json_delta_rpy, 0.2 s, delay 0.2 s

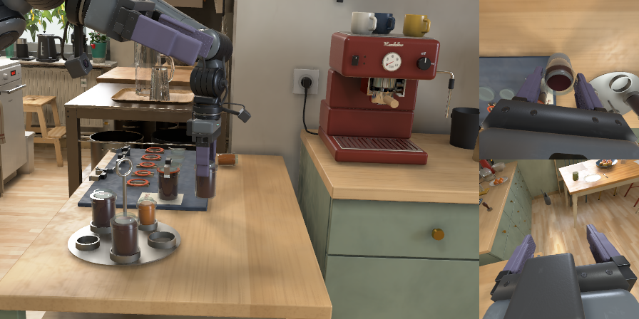R 526 -291 1249, 93 -9 -36, -10 -100 1, 94. L 522 288 920, 0 0 -100, -19 -98 0, 57. Base. Camera 568 -961 1302, 3 96 -28, 100 -1 4

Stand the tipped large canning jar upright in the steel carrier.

{"left": {"position": {"x": -16.8, "y": -44.7, "z": -0.7}, "rotation": {"roll": 0.1, "pitch": -0.2, "yaw": 0.8}, "grip": 0.55}}
